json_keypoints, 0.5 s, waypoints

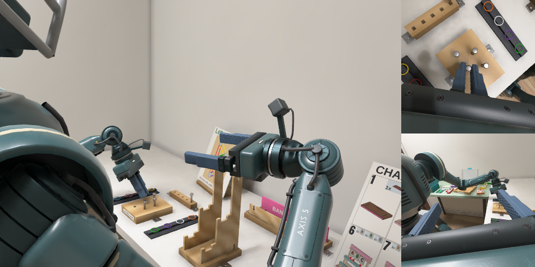R 391 -98 340, -32 95 -7, 94 32 9, 110. L 476 331 62, 33 -38 -86, -76 -65 0, 10. Base. Camera -9 -586 530, 59 77 -25, 80 -60 3
{"right": {"points": [428.5, -211.8, 348.5, 329.3, -119.2, 334.0, 451.8, -77.4, 346.3]}, "left": {"points": [436.6, 377.0, 165.5, 464.5, 321.5, 61.7, 487.5, 341.2, 61.8]}, "base": [0.0, 0.0, 0.000]}

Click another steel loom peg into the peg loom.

{"right": {"points": [429.2, -211.4, 348.3, 330.0, -118.8, 333.9, 452.5, -77.0, 346.0]}, "left": {"points": [436.1, 377.0, 147.1, 466.8, 324.9, 43.0, 482.4, 338.2, 42.9]}}
